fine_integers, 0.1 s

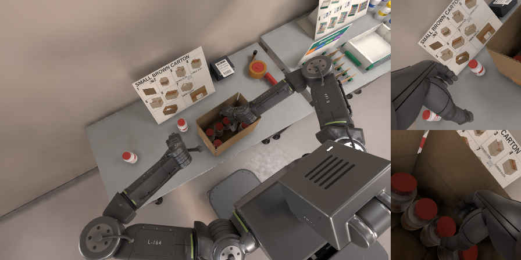R 461 -120 127, -6 -1 -100, 98 18 -6, 49, tips 13 8 104, 18 70 105, 3 70 105, -10 70 102, -23 72 92. L 431 164 279, -7 1 -100, -98 16 7, 63, tips 12 -2 105, 17 -77 105, 4 -77 105, -11 -77 102, -24 -78 91. Base. Camera 202 167 1061, 31 -11 -95, -55 -83 -8
46093,-12034,12668,-19841,-23809,737,4910,1308,804,10422,1800,6966,10513,347,6984,10532,-1045,7045,10197,-2318,7199,9201,43138,16403,27904,20033,-23586,-873,6271,1238,-155,10454,1747,-7681,10529,355,-7690,10521,-1092,-7680,10244,-2355,-7818,9060,0,0,0

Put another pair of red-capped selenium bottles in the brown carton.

45802,-11879,18413,-19827,-23799,773,4970,1315,811,10424,1774,6905,10512,346,6988,10533,-1042,7062,10198,-2311,7216,9196,43116,16411,27926,20042,-23592,-884,6301,1243,-160,10456,1743,-7695,10528,353,-7672,10520,-1089,-7694,10244,-2329,-7754,9097,7,4,1
